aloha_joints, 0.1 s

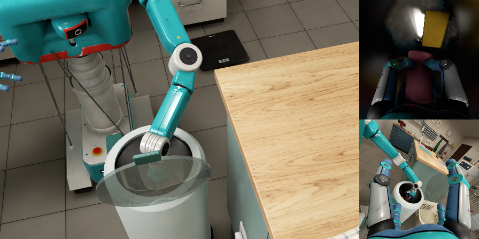R joints 40 46 0 131 103 -59 90, 398 -119 983, 17 98 -12, 95 -20 -25, 126, tips 0 -73 123, 72 0 123, 0 72 123, -72 0 123. L joints 62 30 -61 57 62 -73 18, 577 215 511, 5 -1 -100, -95 32 -5, 36, tips 0 23 123, 22 0 123, 0 -27 123, -27 0 123. Torso joints 243. Camera 1293 242 1702, -64 5 -77, 18 98 -9
[1.082, 0.520, -1.057, 0.994, 1.090, -1.271, 0.318, 0.29, 0.000, 0.023, 0.123, 0.022, 0.000, 0.123, 0.000, -0.027, 0.123, -0.027, 0.000, 0.123, 0.702, 0.805, 0.006, 2.283, 1.806, -1.022, 1.562, 1.00, 0.000, -0.073, 0.123, 0.072, 0.000, 0.123, 0.000, 0.072, 0.123, -0.072, 0.000, 0.123, 0.243]

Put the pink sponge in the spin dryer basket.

[1.075, 0.416, -1.059, 0.773, 1.079, -1.172, 0.215, 0.26, 0.000, 0.022, 0.123, 0.021, 0.000, 0.122, 0.000, -0.023, 0.123, -0.023, 0.000, 0.122, 0.701, 0.805, 0.006, 2.282, 1.807, -1.022, 1.561, 1.00, 0.000, -0.073, 0.123, 0.072, 0.000, 0.123, 0.000, 0.072, 0.123, -0.072, 0.000, 0.123, 0.243]
